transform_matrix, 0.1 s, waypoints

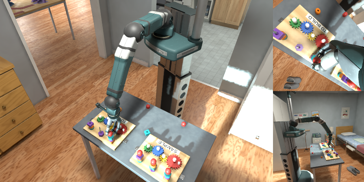R 613 227 103, 58 15 -80, -77 -19 -60, 30, tips 15 24 125, 21 69 126, 4 69 126. Base. Camera 852 863 1020, -42 -61 -67, -82 57 -2
matrix: 0.241 -0.775 0.585 0.613 -0.971 -0.192 0.145 0.227 0.000 -0.603 -0.798 0.103; gripper: 0.030; thumb: 0.015 0.024 0.125; index: 0.021 0.069 0.126; middle: 0.004 0.069 0.126
base: 0.000 0.000 0.000

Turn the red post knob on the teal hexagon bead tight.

matrix: 0.158 -0.788 0.595 0.613 -0.987 -0.126 0.095 0.227 0.000 -0.603 -0.798 0.103; gripper: 0.012; thumb: 0.015 0.028 0.125; index: 0.021 0.065 0.126; middle: 0.004 0.066 0.126
